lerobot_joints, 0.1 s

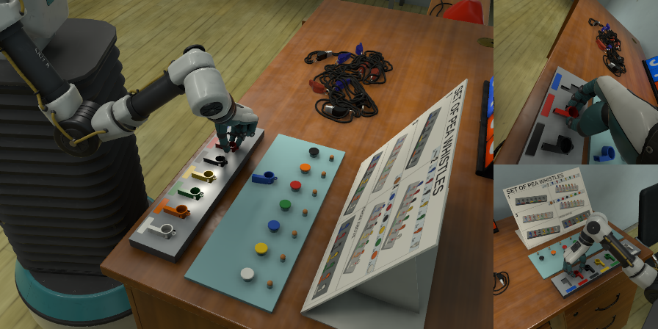R joints 24 4 108 37 -105 -43, 482 -152 40, -3 1 -100, 50 87 -1, 17, tips 15 30 125, 24 62 126, 6 62 126, -10 42 57, -22 42 52. Torso joints 282. Camera 570 -971 701, -5 75 -66, 100 7 0
{"j1.pos": 23.6, "j2.pos": 3.6, "j3.pos": 108.3, "j4.pos": 36.8, "j5.pos": -104.6, "j6.pos": -43.4, "grip.pos": 18, "thumb_x.pos": 14.6, "thumb_y.pos": 30.0, "thumb_z.pos": 124.5, "index_x.pos": 23.6, "index_y.pos": 62.4, "index_z.pos": 125.9, "middle_x.pos": 6.1, "middle_y.pos": 62.2, "middle_z.pos": 125.7, "ring_x.pos": -9.8, "ring_y.pos": 42.4, "ring_z.pos": 56.8, "little_x.pos": -21.9, "little_y.pos": 41.8, "little_z.pos": 51.6, "t1.pos": 281.5}

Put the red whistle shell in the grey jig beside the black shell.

{"j1.pos": 23.8, "j2.pos": 3.5, "j3.pos": 108.3, "j4.pos": 36.7, "j5.pos": -104.9, "j6.pos": -43.3, "grip.pos": 20, "thumb_x.pos": 14.6, "thumb_y.pos": 28.0, "thumb_z.pos": 124.5, "index_x.pos": 23.6, "index_y.pos": 64.4, "index_z.pos": 125.9, "middle_x.pos": 6.1, "middle_y.pos": 64.2, "middle_z.pos": 125.7, "ring_x.pos": -9.8, "ring_y.pos": 42.5, "ring_z.pos": 56.6, "little_x.pos": -21.9, "little_y.pos": 40.8, "little_z.pos": 51.6, "t1.pos": 281.5}
